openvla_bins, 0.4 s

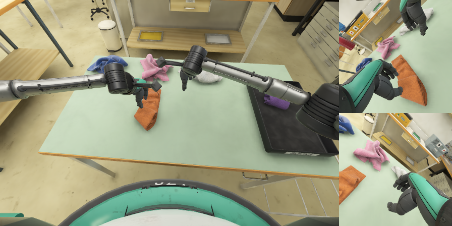R 66 -134 627, 0 54 84, 8 -84 54, 47, tips 15 16 124, 21 77 125, 4 78 126, -12 78 122, -28 80 109. L -111 -50 586, -1 61 79, -15 78 -61, 33, tips 15 -23 125, 21 -70 125, 4 -70 125, -12 -71 122, -28 -73 109. Base. Head 0 54. Camera 1371, 0 -54 -84

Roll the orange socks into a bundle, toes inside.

128 128 128 128 128 128 125 128 128 128 128 128 128 128 128 128 128 128 128 128 128 128 126 133 123 134 128 128 87 128 128 128 128 128 128 128 128 128 128 128 128 128 128 128 128 128 128 128 128
